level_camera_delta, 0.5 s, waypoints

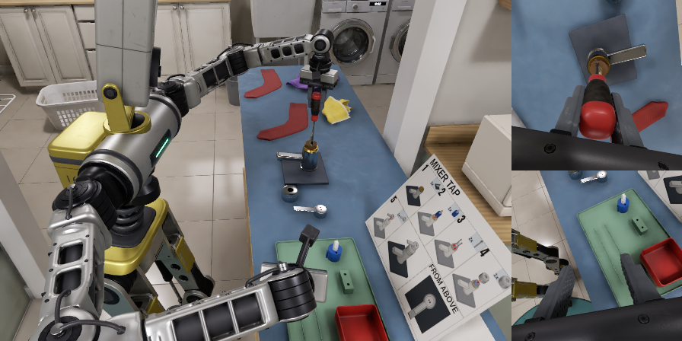R 75 608 454, 13 71 69, 98 -1 -18, 55. L 199 599 1119, 0 100 -1, -88 1 47, 29. Base. Camera 882, 0 62 79, 100 0 0

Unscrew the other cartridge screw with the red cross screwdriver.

R501500500 L500503500499367501490
